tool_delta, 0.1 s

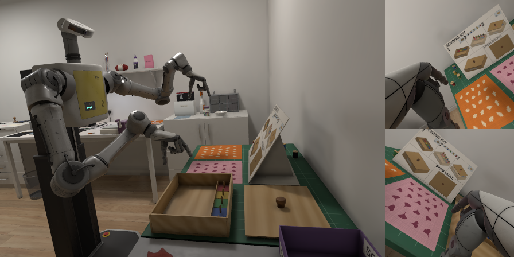R -92 325 959, 25 97 -5, 95 -26 -18, 71, tips 9 -9 133, 17 110 134, 7 47 80, -11 43 71. L 30 93 1367, 0 100 0, -98 0 20, 71, tips 9 9 133, 17 -110 135, 7 -47 80, -11 -44 71. Base. Camera 430, -2 21 98, 100 8 0

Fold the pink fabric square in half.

R500499506497499501484t502511500i500486501m500500500r500500500 L519504528506500500484t502489501i500513501m500500500r500500500 B500500500
